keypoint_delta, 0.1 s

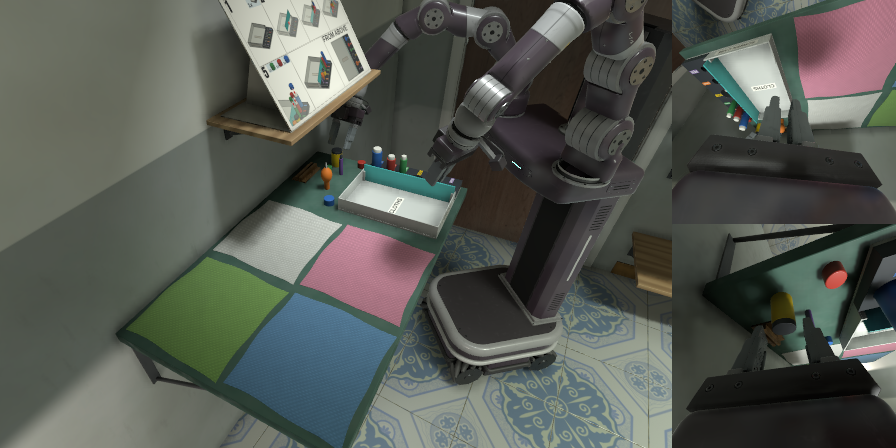R 3 629 1183, -29 86 -41, 82 0 -58, 52. L 218 488 756, -22 93 30, -80 1 -60, 15. Base. Camera 704, -1 64 77, 100 1 0

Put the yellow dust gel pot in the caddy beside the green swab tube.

R496513494500500499500500499 L500500500 B500500500
